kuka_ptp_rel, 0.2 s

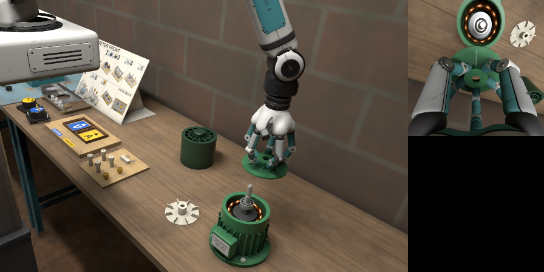R joints 41 53 97 1 30 -100, 475 -357 1001, 1 0 -100, 53 85 0, 40, tips 0 -28 144, 26 -8 144, 16 22 144, -16 23 145, -26 -9 144. Torso joints 932. Base. Camera -165 -714 1437, 65 59 -48, 70 -71 9

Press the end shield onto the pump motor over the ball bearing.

PTP_REL {A1 3.92, A2 -4.54, A3 5.55, A4 0.01, A5 -0.99, A6 -3.93}
GRIP(25.2)
SET_index({index_x -1.0, index_y -1.0, index_z 0.0})
SET_little({little_x -1.0, little_y -0.5, little_z 0.1})
